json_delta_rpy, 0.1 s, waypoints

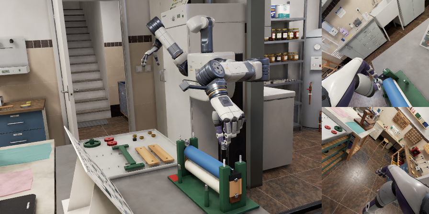R 193 -596 380, 0 0 -100, 100 0 0, 96, tips 15 -12 123, 21 106 124, 4 106 125, -13 107 122, -28 104 102. L 456 790 213, 0 -1 -100, -2 -100 1, 4, tips 16 -32 124, 16 -57 125, 7 -45 63, -10 -43 55, -22 -42 51. Base. Camera 914 1488 501, -34 -92 -20, -93 36 -6

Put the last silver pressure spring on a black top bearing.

{"right": {"position": {"x": 0.3, "y": -0.2, "z": -0.1}}, "left": {"position": {"x": -3.7, "y": 35.6, "z": -34.4}, "rotation": {"roll": 0.7, "pitch": -0.1, "yaw": 3.5}, "grip": 0.00, "thumb": {"thumb_x": 0.4, "thumb_y": -10.2, "thumb_z": -3.3}, "index": {"index_x": 1.6, "index_y": 11.7, "index_z": -4.4}, "ring": {"ring_x": -0.1, "ring_y": -0.3, "ring_z": -0.3}, "little": {"little_x": 0.4, "little_y": 0.0, "little_z": 0.0}}, "base": {"forward": -0.1, "left": 0.0, "turn_left": 0.1}}
